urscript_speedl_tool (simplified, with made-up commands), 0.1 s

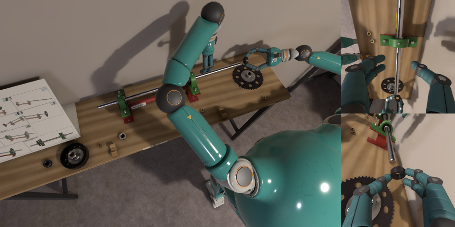R 398 736 637, -95 31 8, -13 -60 79, 25, tips 0 -22 146, 12 22 147, -12 17 146. L 138 638 532, 0 100 0, -35 0 94, 55, tips 0 37 145, 12 -35 147, -12 -36 147. Base. Camera 841, 1 91 42, 100 -1 0

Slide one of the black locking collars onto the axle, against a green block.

right: speedl(in_tool([0.000, 0.000, 0.000, 0.00, 0.00, 0.00]), a=5)
right: rq_move(237)
right: set_thumb([0.000, 0.000, 0.000])
right: set_index([0.000, -0.010, -0.005])
right: set_middle([0.000, -0.010, -0.005])
left: speedl(in_tool([0.000, 0.000, 0.000, 0.00, 0.00, 0.00]), a=5)
left: rq_move(142)
left: set_thumb([0.000, 0.000, 0.000])
left: set_index([0.000, 0.000, 0.000])
left: set_middle([0.000, 0.000, 0.000])
set_base([0.000, 0.000, 0.00])
